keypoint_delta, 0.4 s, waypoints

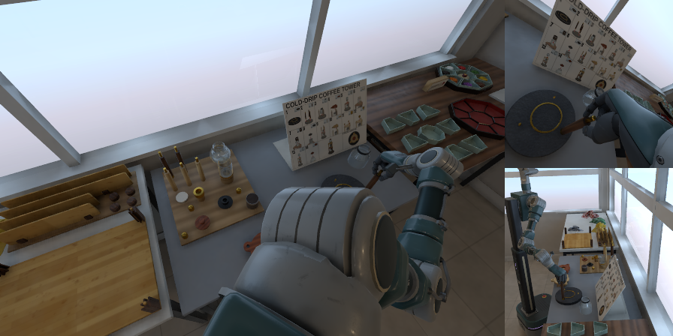R 442 638 451, -1 100 2, -11 -2 99, 4, tips 9 34 125, 21 61 125, 6 45 69, -10 42 62, -21 41 56. Base. Head -61 53. Camera 804, 0 80 60, 100 0 0

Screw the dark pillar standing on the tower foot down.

R500499500499501504500501495t509506497i496495498m500500499r500500500l500500500 B500500501 E501500
